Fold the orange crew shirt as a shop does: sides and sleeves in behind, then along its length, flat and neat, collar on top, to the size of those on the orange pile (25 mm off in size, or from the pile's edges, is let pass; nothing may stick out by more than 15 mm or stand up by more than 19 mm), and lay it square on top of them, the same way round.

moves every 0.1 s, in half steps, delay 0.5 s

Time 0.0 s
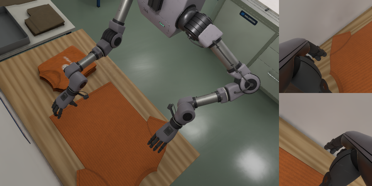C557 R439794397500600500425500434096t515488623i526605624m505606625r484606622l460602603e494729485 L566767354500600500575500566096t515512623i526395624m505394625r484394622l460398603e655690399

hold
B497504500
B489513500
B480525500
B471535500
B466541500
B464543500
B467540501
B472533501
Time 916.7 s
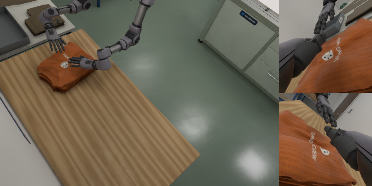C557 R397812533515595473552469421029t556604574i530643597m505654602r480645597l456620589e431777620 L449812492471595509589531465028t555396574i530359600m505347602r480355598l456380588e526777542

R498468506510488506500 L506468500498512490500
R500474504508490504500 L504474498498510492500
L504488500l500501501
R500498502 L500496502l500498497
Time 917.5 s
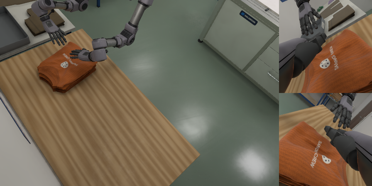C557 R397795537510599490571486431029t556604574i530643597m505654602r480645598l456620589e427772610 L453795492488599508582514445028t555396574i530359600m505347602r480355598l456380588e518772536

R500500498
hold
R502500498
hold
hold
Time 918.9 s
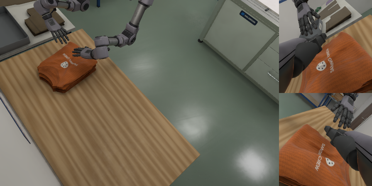C557 R401795542510599490571486431029t556604574i530643597m505654602r480645598l456620589e430775614 L456795497488599508582514445028t555396574i530359600m505347602r480355598l456380588e521775540

Ll500501501
Li500501500l499497497
Lt511508504i499505505m500502502
R500500500 Lt523532520i498515513m500512511r501506506l499497497
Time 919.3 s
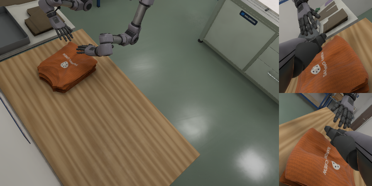C557 R405795548510599490571486431029t556604574i530643597m505654602r480645598l456620589e434778620 L461795503488599508582514445028t555396574i530359600m505347602r480355598l456380588e526778545

Lt514562539i497523517m500528519r502516514l501505505
Lt480585546i497524515m500532518r503524518l502510510
Lt441587530i498518509m500533512r503528517l504517515
Lt449557513r502520510
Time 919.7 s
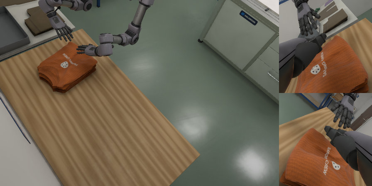C557 R405795548510599490571486431029t556604574i530643597m505654602r480645598l456620589e434778620 L461795503488599508582514445028t556397575i530361602m505347602r480355598l456380588e526778545

Lt466531499m500512502r501514505l502508506
Lt487511497l501504502
hold
Rt510492504i499496505m500497502
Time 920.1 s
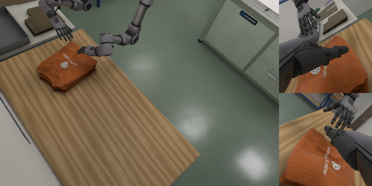C557 R405795548510599490571486431029t556604574i530643597m505654602r480645598l456620589e434778620 L461795502488599508582514445070t563468619i527389622m505377622r482375614l457386594e526778545

Rt522468520i499488512m500489510r501494506 Ll500501501
Rt514438538i497473522m500475518r502483514l501497504 Ll500502501
Rt481415546i497473520m500463519r502477518l502492508 Ll500501501
Rt446416532m500466513r502477514l504484513 Ll500499500
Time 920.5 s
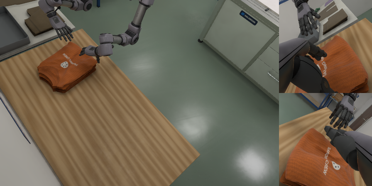C557 R405795548510599490571486431029t556604574i530643597m505654602r480645598l456620589e434778620 L461795502488599508582514445096t517512623i526396625m505394625r484393621l460398603e526778545

Rt445441513i498486507m500478506r502479511l503487510
Rt466469499m500491501r502484506
Rt485488497m500497500l501496503
Rt494501500i499494502m500497500r501495501 Lt500498501i500501501m500502500r500503500l500502501
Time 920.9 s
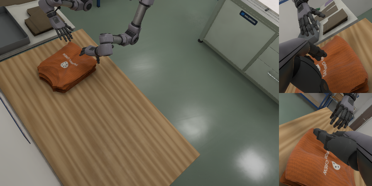C557 R405795548510599490571486431053t576563602i528625614m505636616r481634608l457618590e434778620 L461795502488599508582514445096t516513623i526396625m505394625r484393621l461400604e526778545

R498504504t497507501i499491501m500495500r501494500l501495503 L504504500t499495502i500505501m500505500r501506500l501504502
R496508510t499511501i499489501m500491500r501492500l501494503 L510508500500502500500t499492501i499508500m500508500r501509500l501506503
R496512514500498500500t500511500i499489500m500490500r501490500l502492504 L514510500t500490501i499510500m500510500r501510500l502507503
R494512516t500510500i499490500m500489500r501490500l502492504 L516512500t500489500i499510499m500511500r501511500l502508503
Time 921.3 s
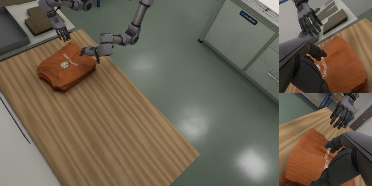C557 R405795548510599490571486431096t519490624i526606624m505607625r484608621l460604602e434778620 L461795502488599508582514445096t516513623i526396625m505394625r484393621l461399604e526778545

R494514518500498498500t500510500i499490500m500489500r501489500l502493503 L516514500500502502500t500489500i499510500m500511500r501511500l502509502
R494514520t500510500i499490500m500489500r501489500l502492502 L518516500t500489500i499510500m500511500r501511500l502509501
R494516520498498500500t500511500i499489500m500489500r501489500l502491501 L520516498502502502500t500489500i499511500m500511500r501511500l502509500
R494516520498498500500t500510500i499490500m500489500r501489500l502491500 L520516498t500489500i499511500m500511500r501511500l502509500
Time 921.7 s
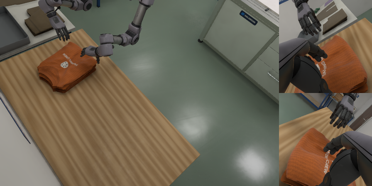C557 R405796549510599490571486431084t515498625i525595626m505600625r484600622l461598605e434779622 L463796502488599508582514444089t515506624i525403626m505400625r485401621l462405607e528778545

R492518522t500503500i500495500m500494500r501494500l502491500 L522516498t500490500i500505500m500505500r500505500l501504500
R492518522500498498500t500502500i500497500m500495500r500495500l501495500 L520518500500502500500t500497500i500504500m500505500r500505500l501504500
R492518522t500498500m500499500r500496500l501495500 L522518500t500497500m500504500
R492516520498498500500t500507499i500495499m500498500 L520516498502502502500i500502500m500501500
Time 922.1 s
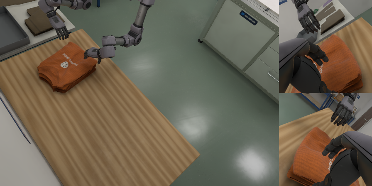C557 R404799553511599490572485432059t515510625i524582626m505586625r486586622l464587609e432779627 L466799502488599509581515443062t515493624i524416625m505414625r486415621l464417610e534779544

R492516520498498500500t500501500i500500499r500499500l500499500 L520516498t501489498i499506499m500503499
R494514518t500502500i500499500r500499500 L518516498t500499500i500501500m500501500
R494514518500498498500i500502500m500498500 L516514498500502500500i500499500
R494512516 L516512498t499504501
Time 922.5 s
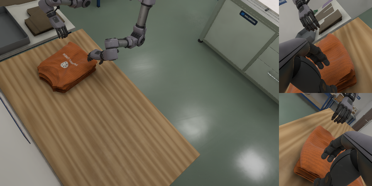C557 R402803557512599489573484433045t515516625i523575626m505578625r486578622l466578609e430779632 L470803502487599509580516443045t515483625i523424625m505422625r487423621l466423609e538780544

R494510514i500501500m500499500l500499500 L514510500500502502500
R498512512 L512510500
R500516506 L506514500
R500520500 L500520500
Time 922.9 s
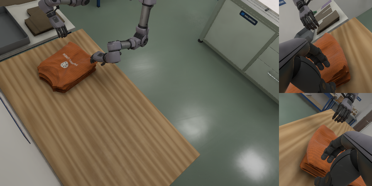C557 R401807562512599489574483434040t515519625i523573625m505576625r487575622l466576609e428779639 L475807502487599510580517442036t516478624i523428625m505426625r487425621l466425609e545779543

R498526498498500500500 L498526500
R500530500 L500530500
R502532500 L500534502
R502534498 L500536502
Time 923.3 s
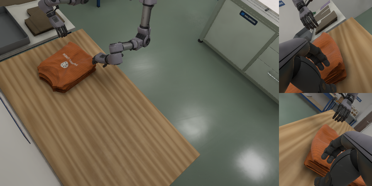C557 R400809565513599489574483435040t515519625i523574625m505574625r487574622l466575609e427779641 L478809501486598510579518441040t515481625i523426625m505426625r487425621l466425609e548779543

R500532498 L498534500
R500532500 L498532500
R500528500 L500526502
R502522500 L500522502
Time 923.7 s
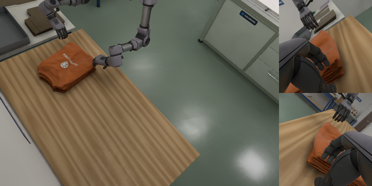C557 R400815565513598488574482435040t515519625i523574625m505574625r487574622l466575609e429780641 L478815502486598511579518441040t515481625i523426625m505426625r487425621l466425609e547780545

R502512500 L500512500
hold
hold
R500500500
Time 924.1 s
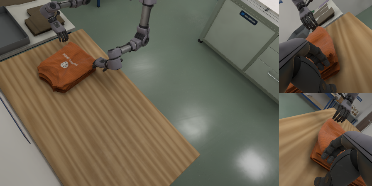C557 R400822564513598488574482435040t515519625i523574625m505574625r487574622l466575609e430780640 L477822502486598511579518441040t515481625i523426625m505426625r487425621l466425609e545780546

L500502502
R506504496 L494504504
R510508492 L490506508
R510506490 L490504508
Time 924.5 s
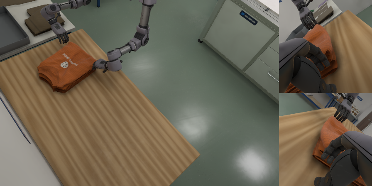C557 R400825564513598488574482435040t515519625i523574625m505574625r487574622l466575609e431780639 L477824502486598510579518441040t515481625i523426625m505426625r487425621l466425609e545780547

R510500492 L492502506
R510500492 L492500506
R512500490 L490500508
R514500488 L490500510
R514500488 L488500510
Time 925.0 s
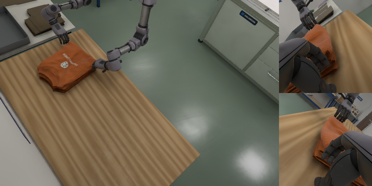C557 R402826563513598488574482435040t515519625i523574625m505574625r487574622l466575609e432781638 L476825503486598510579518441040t515481625i523426625m505426625r487425621l466425609e543781548

R514500488 L488500508
R514498490 L490500508
R512500492 L492500506
R510500494 L492500506
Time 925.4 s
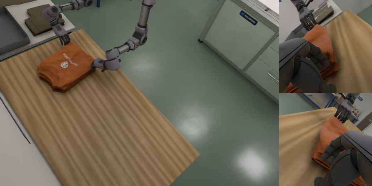C557 R404826561513598488574482435040t515519625i523574625m505574625r487574622l466575609e435781636 L474826505486598510579518441040t515481625i523426625m505426625r487425621l466425609e541781550

R506500496
hold
hold
hold
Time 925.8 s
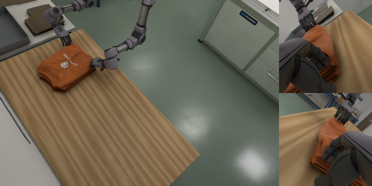C557 R407826559513598488574482435040t515519625i523574625m505574625r487574622l466575609e438782634 L472826506486598510579518441040t515481625i523426625m505426625r487425621l466425609e539782551

hold
R488500504 L506500490
R476498508 L512498480
R470498510 L512498476
R470498510 L512498478
R470498512 L514498478
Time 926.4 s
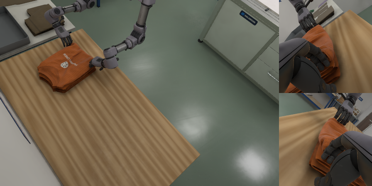C557 R408826558513598488574482435040t515519625i523574625m505574625r487574622l466575609e438782633 L471826507486598510579518441040t515481625i523426625m505426625r487425621l466425609e538782552

R472498508 L510498476
R474500494 L498500474
R474500478 L486502472
R472500468 L476500466
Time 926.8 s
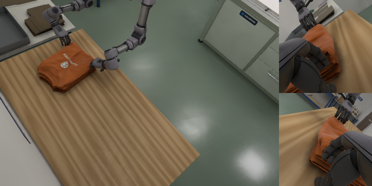C557 R403825560513598488574482435040t515519625i523574625m505574625r487574622l466575609e433781635 L473825503486598510579518441040t515481625i523426625m505426625r487425621l466425609e541781547

R470500466 L472500462
R472500468 L474500464
R478500472 L480500472
R488500484 L490500484
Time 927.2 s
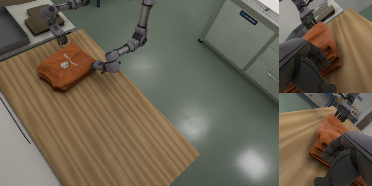C557 R397825560513598488574482435040t515519625i523574625m505574625r487574622l466575609e428779633 L474825498486598511579518441040t515481625i523426625m505426625r487425621l466425609e539779542

hold
R500502502
hold
L498500500
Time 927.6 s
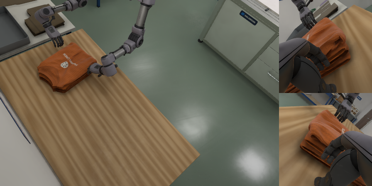C557 R391825553513598488574482435040t515519625i523574625m505574625r487574622l466575609e423775624 L468825490486598511579518441040t515481625i523426625m505426625r487425621l466425609e532776536

R504500496 L494500504
R510500492 L492500508
R516500488 L488500510
R518500486 L486500510
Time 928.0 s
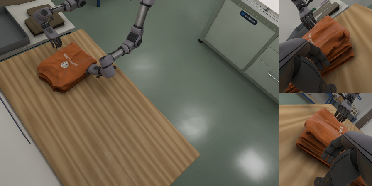C557 R390825552513598488574482435040t515519625i523574625m505574625r487574622l466575609e423775624 L468825489486598511579518441040t515481625i523426625m505426625r487425621l466425609e532775535

R518500486 L486500510
R516500488 L486500512
R516500488 L486500512
R512500490 L488500508
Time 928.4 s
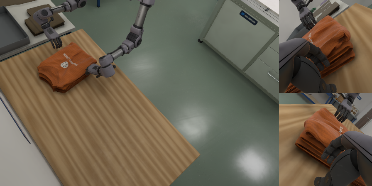C557 R391825550513598488574482435040t515519625i523574625m505574625r487574622l466575609e424775622 L466825490486598511579518441040t515481625i523426625m505426625r487425621l466425609e530776537

R506500494 L494500504
R500498498 L500498500
R486498504 L506498488
R472498508 L510500476
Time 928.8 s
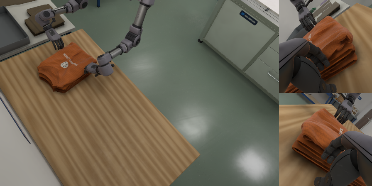C557 R395825548513598488574482435040t515519625i523574625m505574625r487574622l466575609e427776620 L463825493486598511579518441040t515481625i523426625m505426625r487425621l466425609e528776539

R464500508 L512500468
R464500504 L510498470
R466500488 L494498466
R466500468 L476502460
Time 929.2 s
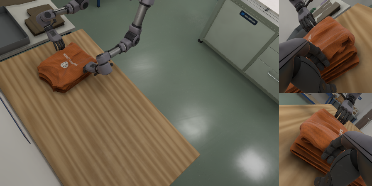C557 R396825547513598488574482435040t515519625i523574625m505574625r487574622l466575609e427776620 L462825493486598510579518441040t515481625i523426625m505426625r487425621l466425609e528776538

R463498458 L465500454
R468498460 L467500458
R486500474 L478500480
R504500486 L488500500
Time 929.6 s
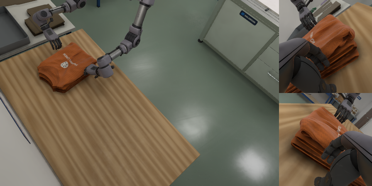C557 R388825548513598488574482435040t515519625i523574625m505574625r487574622l466575609e420772618 L464825487486598511579518441040t515481625i523426625m505426625r487425621l466425609e527773532

R514502492 L492500512
R514502490 L488500512
R514498488 L486500510
R514498488 L486500510
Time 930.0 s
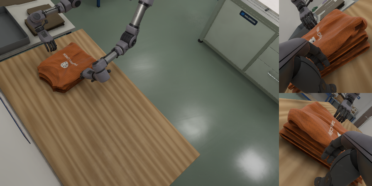C557 R381825539513598488574482435040t515519625i523574625m505574625r487574622l466575609e415765608 L458825478486598511579518441040t515481625i523426625m505426625r487425621l466425609e518765524

R514502490 L490500510
R510502492 L492500508
L494500504
R500498502 L500500500
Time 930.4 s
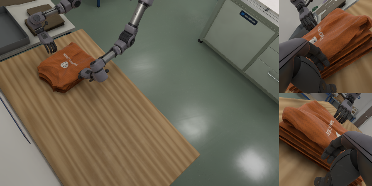C557 R384825537513598488574482435040t515519625i523574625m505574625r487574622l466575609e417766607 L455825480486598510579518441040t515481625i523426625m505426625r487425621l466425609e517766526

R492494510 L510494494
R486488516 L518488490
R484486518 L522486488
R484482520 L522482490
